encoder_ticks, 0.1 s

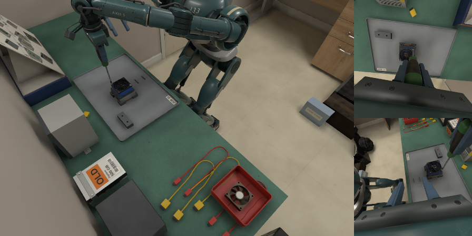R joints 112 52 -89 107 -46 65 -36, 415 -80 230, 0 71 -71, 100 0 1, 48. L joints 117 -3 -102 39 117 -102 35, 557 11 225, 1 0 -100, -12 -99 0, 29. Torso joints 249. Base. Camera 774 722 778, -37 -44 -82, -76 65 -1
3322,2640,1036,3264,1520,2793,1640,48,3377,2012,885,2489,3381,884,2449,29,249,0,0,2048

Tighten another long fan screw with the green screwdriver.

3323,2640,1036,3264,1520,2793,1641,48,3383,2012,869,2492,3399,894,2783,0,249,0,0,2048
